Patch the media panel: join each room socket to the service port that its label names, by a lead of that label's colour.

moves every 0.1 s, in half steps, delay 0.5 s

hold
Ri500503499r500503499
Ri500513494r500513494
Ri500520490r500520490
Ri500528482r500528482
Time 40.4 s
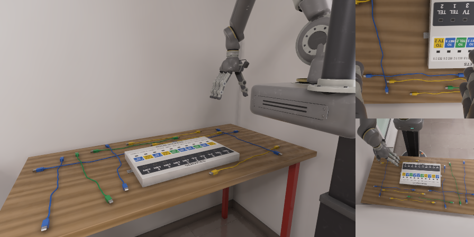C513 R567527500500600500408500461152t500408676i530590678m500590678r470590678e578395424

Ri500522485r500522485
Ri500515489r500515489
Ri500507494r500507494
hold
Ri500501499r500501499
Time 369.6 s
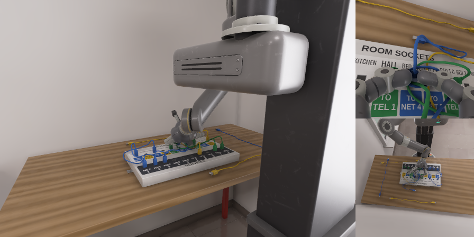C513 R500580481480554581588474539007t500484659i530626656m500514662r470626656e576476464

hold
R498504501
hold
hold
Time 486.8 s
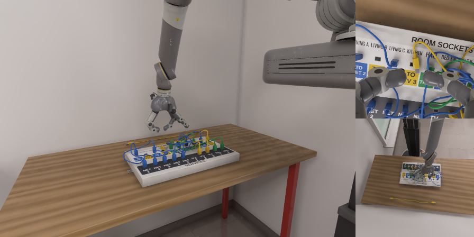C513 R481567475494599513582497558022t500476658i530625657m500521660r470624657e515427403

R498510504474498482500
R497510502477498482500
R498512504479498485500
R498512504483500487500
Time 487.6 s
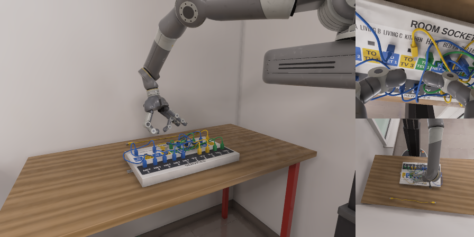C513 R481570477524595478578495563022t500476658i530625657m500521660r470624657e517457423

R500500500
hold
R500500500
R501508502496504495500
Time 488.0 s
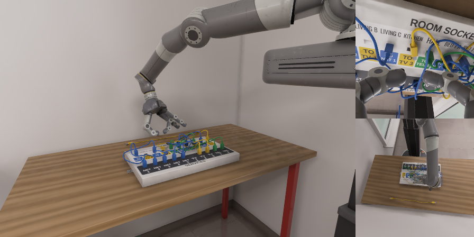C513 R481572477527592472578496563022t500476658i530625657m500521660r470624657e520465428

R501516502494506492500
R501518502493508490500
R502512499494506492500
R504508495496504495500
hold
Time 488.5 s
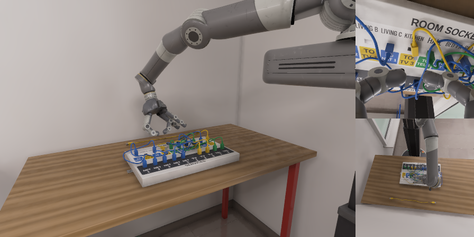C513 R481572477527592472578496563022t500476658i530625657m500521660r470624657e521468429

hold
hold
hold
Re494490495
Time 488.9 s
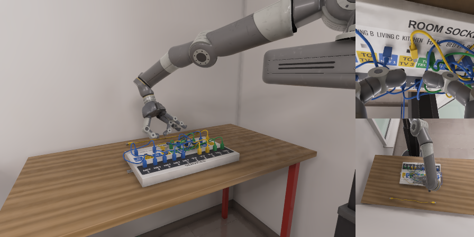C513 R481575477532589467581493559022t500476658i530625657m500521660r470624657e530485436

R500500497 B502500500
R501500492 B504500500
R506500491 B506500500
R506500485 B507500500
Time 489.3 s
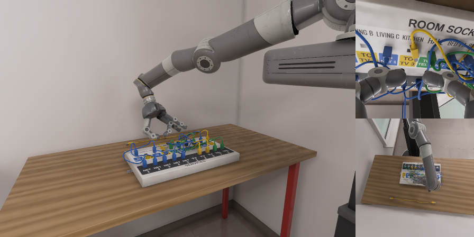C513 R481575476532589466581493559022t500476658i530625657m500521660r470624657e530486436

R507498482 B509500500
R509498478 B511500499
R511500477 B513500499
R512500476 B514500499
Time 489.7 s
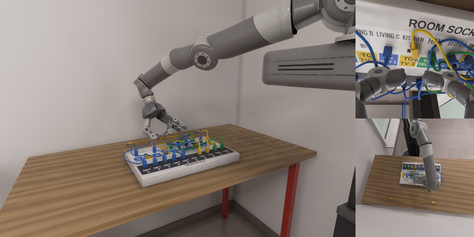C513 R481575476532588466581493559022t500476658i530625657m500521660r470624657e524479435

R510498473 B515500500
R511498472e482468469 B515500500
R510500470e482470469 B516500500
R511500472e487472472 B516500499
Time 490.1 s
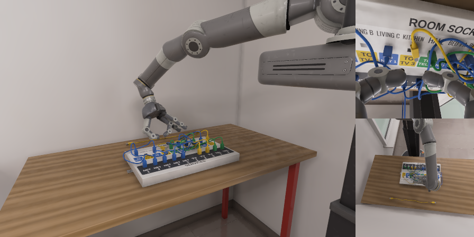C513 R481575476532589466581493559022t500476658i530625657m500521660r470624657e517469433

R513500473500500500500 B515500500
R511498474 B515500500
R513498473 B514500500
R509500476 B513500500
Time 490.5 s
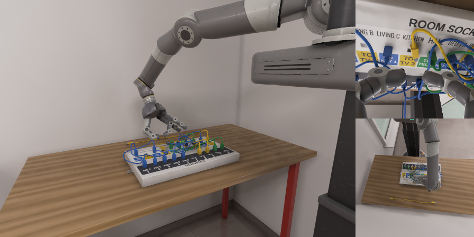C513 R481575476532589466581493559022t500476658i530625657m500521660r470624657e511461433

R510500480 B511500500
R509500481 B510500500
R506498485 B508500500
R504498489 B507500500
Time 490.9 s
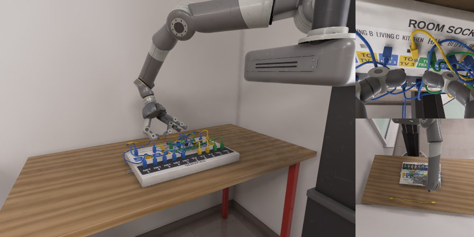C513 R481575476531589466581494558022t500476658i530625657m500521660r470624657e506456435

R504500492 B505500500
hold
hold
R502502499499502498500
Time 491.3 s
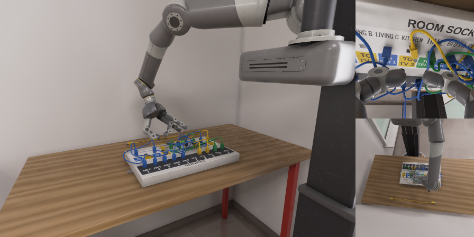C513 R481575476531589466581493558022t500476658i530625657m500521660r470624657e503452436

R503518498494508492500
R504536499489512486500
R506544498489512486500
R506544495492510489500
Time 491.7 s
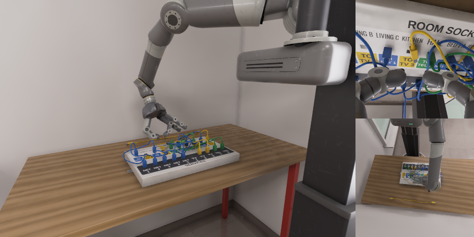C513 R481575477532589466581493558022t500476658i530625657m500521660r470624657e503452436

R505538494
R504530495
R502526496
R505526496
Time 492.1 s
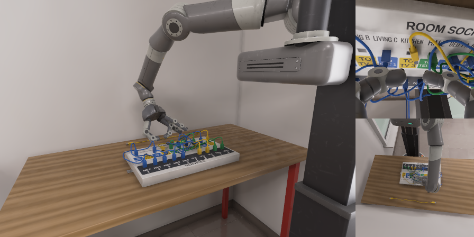C513 R482581477536584459584490553022t500476658i530625657m500521660r470624657e505463442

hold
R505512496
hold
Rr500497503
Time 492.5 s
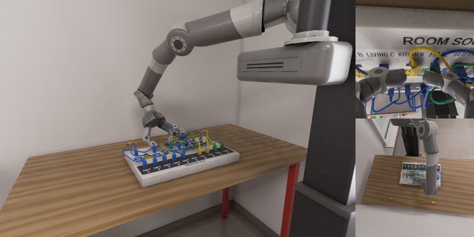C513 R482586476536582456586489551021t500477657i530625657m500521660r470625656e507471445

Rr500496503
R504506499
Rr500496504
R506508498t500500501r500496503
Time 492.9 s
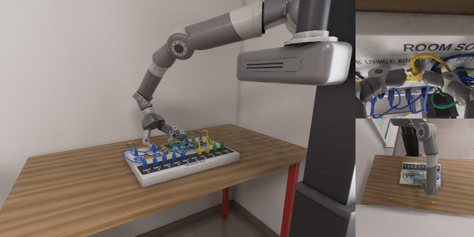C513 R482588476538582457585487551022t500476658i530625657m500521660r470627655e507473444

R506510498
Rr500495504
R506512498r500500499
R506510498r500502497
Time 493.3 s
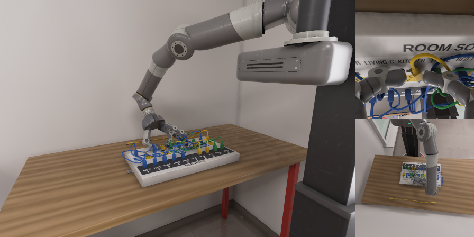C513 R482588476538582457585487551022t500476658i530625657m500521660r470626656e507473444

hold
Rr500504496
Rr500504495
Rt500505500m500495500r500503497
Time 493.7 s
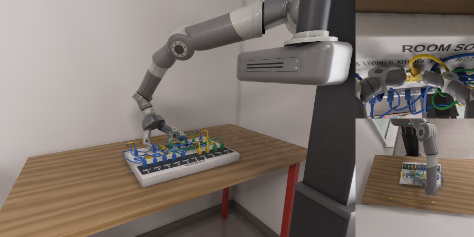C513 R482588476539582457585486550022t500476658i530625657m500521660r470621660e507474444

hold
Rt500505500m500495500
R506508498t500505500m500495500
Rm500495500
Rt500501499m500498500
Rt500506496i500497503m500490495r500501499
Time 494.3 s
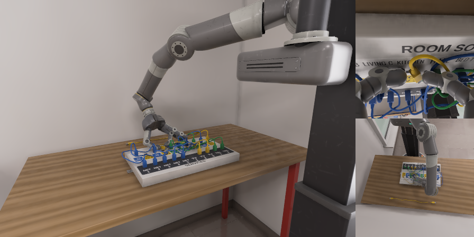C513 R482588476538582457585486550017t500478658i530625657m500518660r470622659e507474445

Rt500513492i500493506m500480488r500498502
Rt500519488i500493506m500473481r500494505
Ri500492506m500475483r500491507
Rt500519489i500492506m500475483r500490508
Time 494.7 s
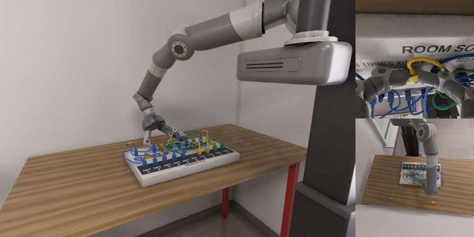C513 R482588476538582457586486550011t500480659i530625657m500515660r470622659e507474445

Ri500492506r500492506
Ri500492506r500492506
Ri500492506m500474483r500492506
hold
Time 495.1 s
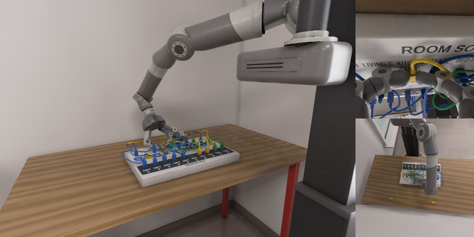C513 R483588476539582457585486550007t500481657i530619662m500511659r470621660e507474444

hold
hold
Rt500519489i500492506r500492506
hold
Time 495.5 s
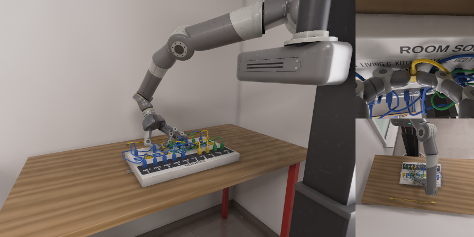C513 R483588476539582458585485551006t500482658i530616664m500512659r470618662e507474444

hold
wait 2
Rm500473482r500492506
R501506494
R500500497
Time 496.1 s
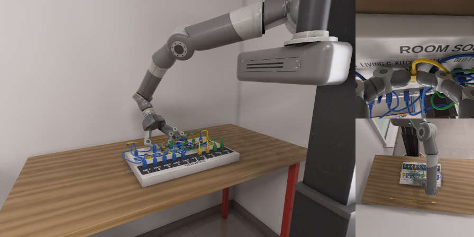C513 R483588476540582458585485551006t500482658i530615665m500512659r470617664e507474444

R500490497
R499476498r500492506
R499460498
R497442500
R498430501498494507500
R500426503496484518500
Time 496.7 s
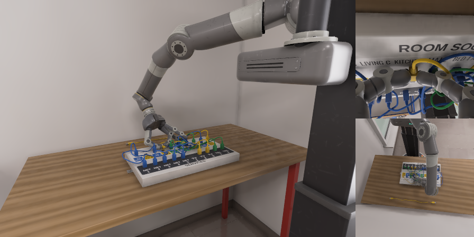C513 R483587477539582458585486551006t500482658i530611668m500512659r470615665e507472444

R501434502493472530500
R501454502491462539500
R501472504492456543500
R499482506495454544500
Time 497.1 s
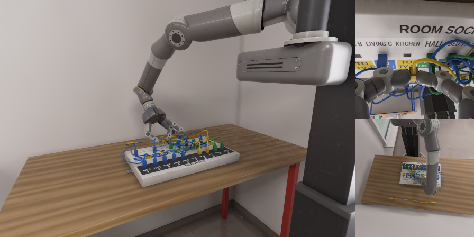C513 R483574477536583457584491554006t500483658i530608670m500512660r470608670e505460442

R499486506499456546500e525430507
R500490503502456546500e527436510
R500492503504456546500e538436521
R500492503506456545500e547438530
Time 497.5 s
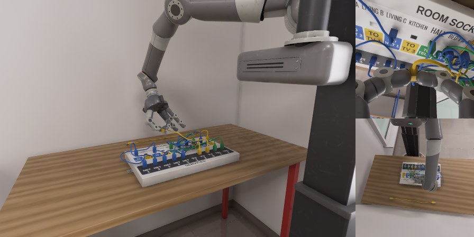C513 R482565477524589461567515573006t500483658i530608670m500512660r470608670e507440442

R500494503511458544500
R500496500513460545500
R499498498513464545500
R500500500514468542500
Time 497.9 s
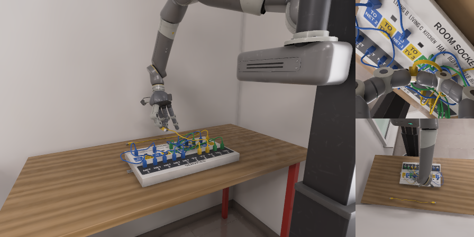C513 R482563478504594466529531590006t500483658i530608670m500512660r470608670e514425445

R502502499514472539500
R500502497515476536500
R500504497513480535500
R500506497512484533500
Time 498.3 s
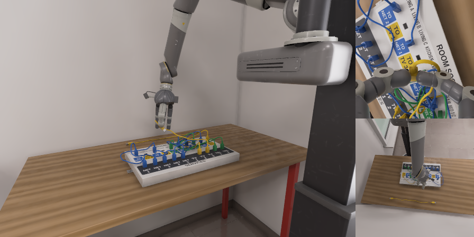C513 R481563478481594473490526596006t500483658i530608670m500512660r470608670e527414454

R500508497513488530500e609540581
R499508496510490527500e614554577
R500510493509492526500e626576576
R499510496507494527500
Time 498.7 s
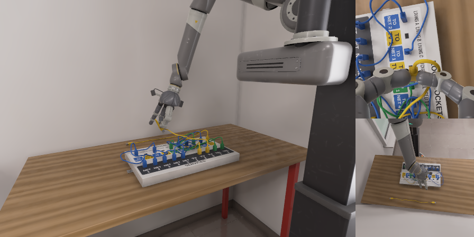C513 R480563478458588478464506593006t500483658i530608670m500512660r470608670e545413470

R502510496507496527500
R506514485506496525500
R511518474505498524500
R511524472505500524500
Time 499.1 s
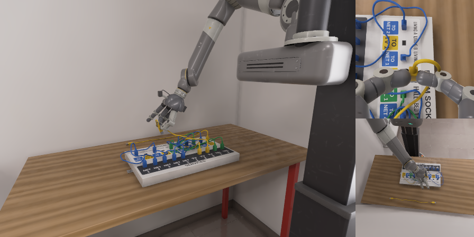C513 R480565477445581481458492590006t500483658i530608670m500512660r470608670e569424486

R513536473505502524500e611650485
R509544476503502520500e581632475
R505540484501500514500e551598475
R502530493500500507500e527558483
